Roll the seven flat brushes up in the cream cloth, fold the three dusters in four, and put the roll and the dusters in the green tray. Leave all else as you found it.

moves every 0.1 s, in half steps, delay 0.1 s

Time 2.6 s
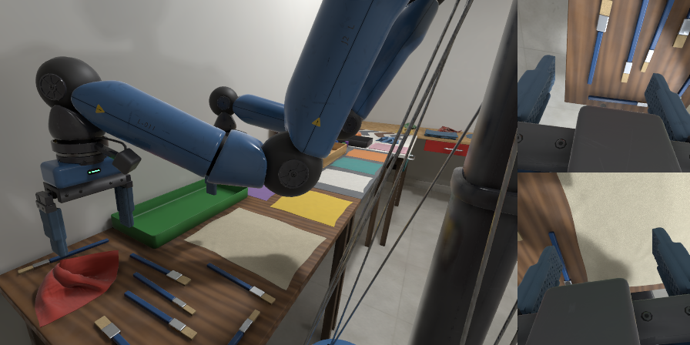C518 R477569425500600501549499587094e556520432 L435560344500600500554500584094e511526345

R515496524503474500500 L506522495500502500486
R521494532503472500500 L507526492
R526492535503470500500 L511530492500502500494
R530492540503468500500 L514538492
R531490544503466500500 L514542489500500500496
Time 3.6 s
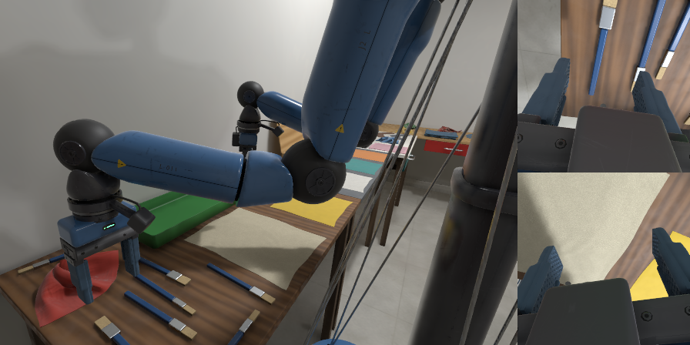C518 R493564449496600505489494599094e572526438 L441582339500600500556500583062e520528344

R541488559506462501500 L514546489501502502495
R540488557504462502500 L514544489
R540490557503462500500 L514542489500502500496
R539490556504462499500 L513540490
R535490554506464501500 L511536492500500500495
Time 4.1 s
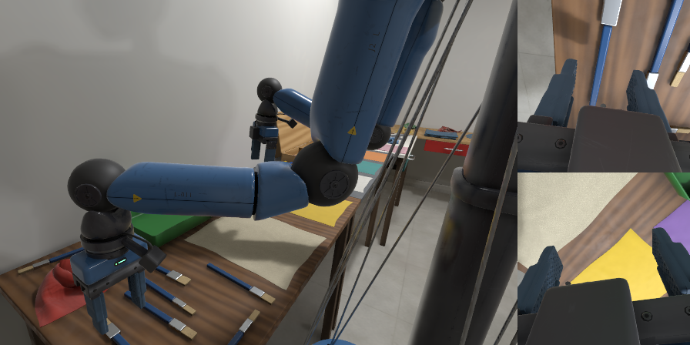C518 R505561465493600507454491588094e581528440 L445594336500600500558500582053e524528344

R534490549506466501500 L510528493500500500500
R533490548504466499500 L508522494500502500496
R531492542503468500500 L506516495
R525492536503470500500 L503510498
R520494530503470500500
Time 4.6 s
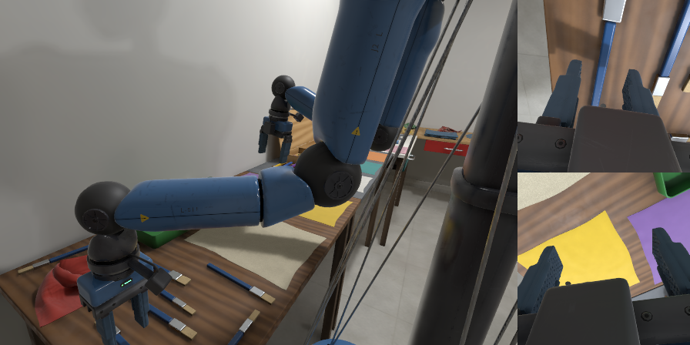C518 R513559476490599507431488571094e586529440 L447600335500600500558500581044e525528344

R516494525503472500500
R513496518504478499500 L500500500
R508498511503482500500
R504500505501488502500
hold
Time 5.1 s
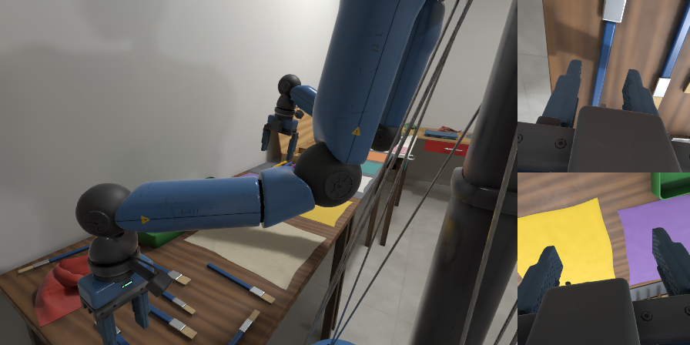C518 R516558481488599507417486554094e588529440 L447600335500600500558500581044e525529344

hold
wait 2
L500502500500500500496
L500506500
L497510500498500501493
L497510500
